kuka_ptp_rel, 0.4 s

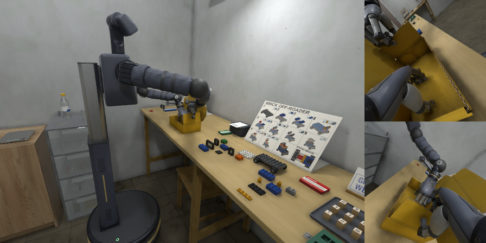R joints 79 42 -101 94 128 -34 -63, 504 -53 119, 3 26 -97, 7 96 26, 24, tips 15 19 107, 17 73 107, 6 44 74, -10 41 67, -21 39 59. L joints 47 33 -64 85 82 -60 -49, 505 78 17, 1 0 -100, -7 100 0, 56, tips 16 -11 124, 21 -82 125, 4 -84 125, -13 -86 122, -28 -88 109. Torso joints 809. Base. Camera -94 -1082 477, 44 84 -32, 89 -45 3

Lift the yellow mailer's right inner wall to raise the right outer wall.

R: PTP_REL {A1 2.75, A2 -8.07, A3 -5.43, A4 -2.70, A5 -6.68, A6 2.62, A7 9.86}
R: GRIP(20.0)
R: SET_thumb({thumb_x 1.5, thumb_y 1.1, thumb_z -0.8})
L: PTP_REL {A1 0.07, A2 -0.10, A3 -0.09, A4 0.06, A5 -0.18, A6 -0.01, A7 0.24}
L: GRIP(60.6)
